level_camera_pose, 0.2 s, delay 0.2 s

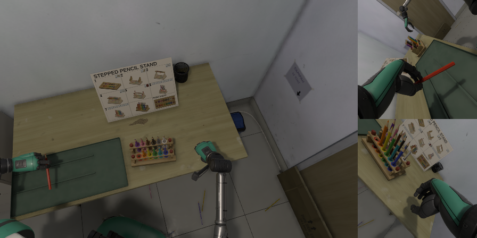R 115 1037 316, 10 99 7, -50 -1 87, 24, tips 15 27 124, 21 66 125, 4 66 126, -13 67 122, -28 69 110. L -606 1055 277, 22 93 31, -96 26 -9, 6, tips 15 -36 124, 24 -56 126, 7 -57 126, -10 -43 56, -22 -41 51. Base. Camera 1937, 1 90 44, 100 -1 0
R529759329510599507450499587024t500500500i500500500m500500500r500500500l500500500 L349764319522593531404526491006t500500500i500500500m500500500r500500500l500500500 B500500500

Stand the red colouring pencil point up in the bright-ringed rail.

Rr500499500 L378754324527577558404526510000t501492498i499505499m500504499l501500501
